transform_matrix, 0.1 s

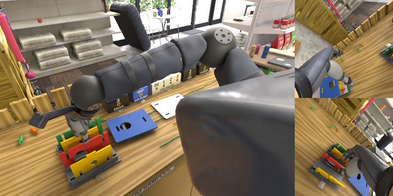R 518 90 116, 0 0 -100, 99 15 0, 30, tips 15 24 124, 21 70 125, 4 69 125, -12 70 122, -28 72 109. L 580 340 250, 0 0 -100, -100 0 0, 96, tips 15 12 123, 21 -106 124, 4 -106 125, -13 -107 122, -28 -104 102. Camera 91 129 501, 69 -46 -56, -57 -82 -3
right matrix: -0.147 0.989 0.000 0.518 0.989 0.147 0.003 0.090 0.003 0.001 -1.000 0.116; gripper: 0.030; thumb: 0.015 0.024 0.124; index: 0.021 0.070 0.125; middle: 0.004 0.069 0.125; ring: -0.012 0.070 0.122; little: -0.028 0.072 0.109
left matrix: 0.000 -1.000 0.000 0.580 -1.000 0.000 -0.001 0.340 0.001 0.000 -1.000 0.250; gripper: 0.096; thumb: 0.015 0.012 0.123; index: 0.021 -0.106 0.124; middle: 0.004 -0.106 0.125; ring: -0.013 -0.107 0.122; little: -0.028 -0.104 0.102

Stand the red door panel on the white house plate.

right matrix: -0.147 0.989 0.000 0.519 0.989 0.147 0.003 0.089 0.003 0.001 -1.000 0.109; gripper: 0.025; thumb: 0.015 0.028 0.124; index: 0.021 0.065 0.125; middle: 0.004 0.065 0.125; ring: -0.012 0.065 0.122; little: -0.028 0.067 0.109
left matrix: 0.000 -1.000 0.000 0.580 -1.000 0.000 0.000 0.340 0.000 0.000 -1.000 0.250
